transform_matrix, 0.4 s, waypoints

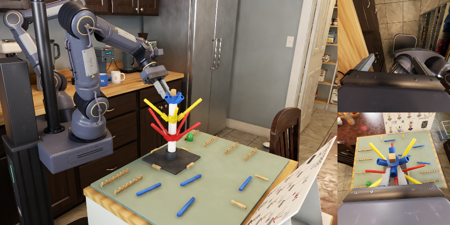R 287 -392 288, 11 -66 -75, -99 -16 0, 19. L 250 251 407, 0 0 -100, 0 -100 0, 110. Base. Camera -404 -1168 580, 64 70 -33, 74 -67 2
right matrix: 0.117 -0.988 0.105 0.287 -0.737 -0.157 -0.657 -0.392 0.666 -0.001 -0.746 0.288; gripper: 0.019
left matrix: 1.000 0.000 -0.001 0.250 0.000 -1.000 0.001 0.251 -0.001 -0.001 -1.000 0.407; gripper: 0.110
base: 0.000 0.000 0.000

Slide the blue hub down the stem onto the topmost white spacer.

right matrix: 0.114 -0.987 0.112 0.287 -0.731 -0.160 -0.663 -0.391 0.672 -0.006 -0.740 0.287; gripper: 0.034
left matrix: 1.000 0.000 -0.001 0.250 0.000 -1.000 0.001 0.250 -0.001 -0.001 -1.000 0.407
